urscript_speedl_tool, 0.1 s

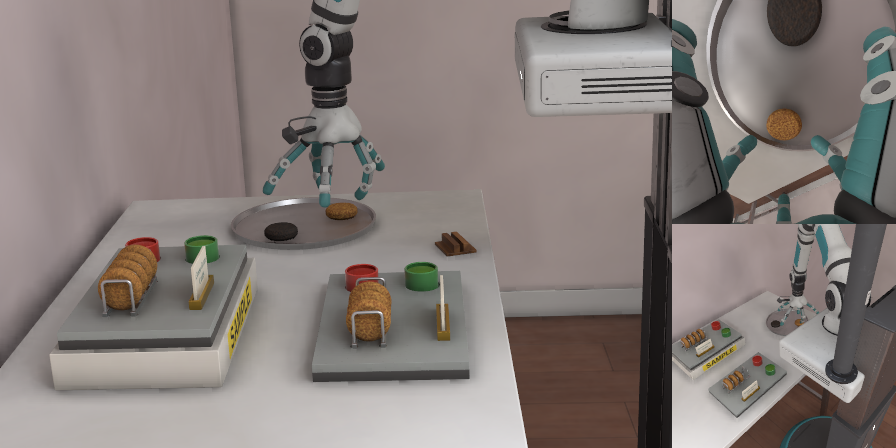R -33 560 1847, 0 100 0, 13 0 99, 158, tips 0 -119 127, 110 -36 131, 26 37 147, -69 94 130, -43 -14 147. Base. Camera 617, -2 32 95, 100 6 0

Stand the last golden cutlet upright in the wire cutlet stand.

speedl(in_tool([-0.001, 0.001, 0.081, 0.00, 0.00, 0.00]), a=5)
rq_move(0)
set_thumb([0.000, 0.000, 0.000])
set_index([0.000, 0.000, 0.000])
set_middle([0.000, 0.000, 0.000])
set_ring([0.000, 0.000, 0.000])
set_little([0.000, 0.000, 0.000])
set_base([0.000, 0.000, 0.00])
